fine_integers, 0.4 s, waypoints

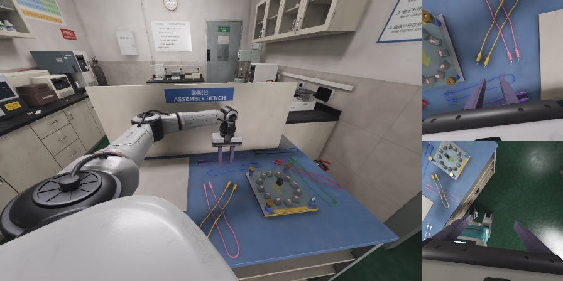R 335 -164 525, 0 0 -100, 0 -100 0, 128. L 499 466 104, 1 1 -100, -84 55 0, 40. Base. Head 54 32. Camera 123 72 575, 50 68 -53, 81 -59 0
33507,-16358,52500,-31404,-1,18,12800,49891,46600,10385,-14896,27522,57,3972,0,0,0,9379,5580

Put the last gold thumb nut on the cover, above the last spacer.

33513,-16370,52497,-31415,-1,-1,12800,40368,53393,10333,-20864,23491,-56,3972,-1,-3,2,9372,5581
